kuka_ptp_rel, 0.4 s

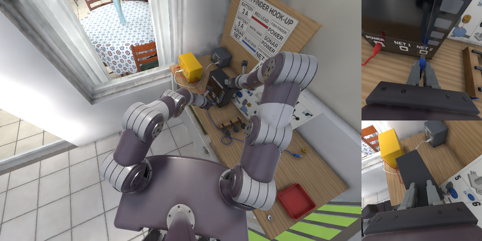R joints 9 56 -18 108 114 20 46, 647 -210 203, 69 21 -70, 30 -95 0, 28. L joints -24 55 51 35 -78 -23 -125, 588 -139 48, 43 -62 -66, -82 -57 0, 15. Torso joints 747. Base. Camera 7 7 806, 49 6 -87, 12 -99 0

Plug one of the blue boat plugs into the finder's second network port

R: PTP_REL {A1 0.00, A2 0.01, A3 0.00, A4 -0.03, A5 -0.04, A6 -0.01, A7 0.05}
R: GRIP(27.9)
L: PTP_REL {A1 -0.14, A2 0.89, A3 -1.32, A4 0.09, A5 -0.65, A6 0.16, A7 0.83}
L: GRIP(0.0)
